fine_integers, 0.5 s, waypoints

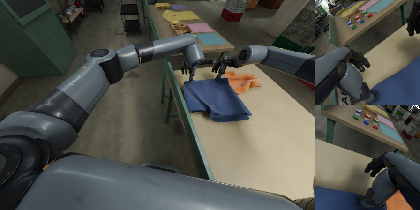R 726 -263 869, -1 16 -99, 100 1 -1, 60, tips 17 8 123, 27 85 125, 6 85 124, -16 85 121. L 672 -93 874, 3 -15 -99, -99 -17 0, 60, tips 17 -8 124, 27 -85 124, 6 -85 125, -16 -85 121. Base. Head 10 55. Camera 122 12 1306, 57 10 -82, 17 -99 0
72550,-26258,86874,-21236,-21483,-1616,6025,1695,819,12349,2703,8497,12471,560,8493,12421,-1601,8523,12123,67220,-9326,87393,23246,-19583,1852,6009,1706,-839,12371,2705,-8496,12429,560,-8501,12463,-1599,-8491,12092,0,0,0,1728,9592

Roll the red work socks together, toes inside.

72573,-26429,88865,-21515,-21340,-1497,6014,1685,831,12346,2685,8537,12488,560,8440,12435,-1633,8560,12130,67181,-9194,89350,23312,-19653,1719,6007,1677,-751,12348,2691,-8547,12411,560,-8498,12422,-1633,-8543,12111,1,0,4,1722,9591
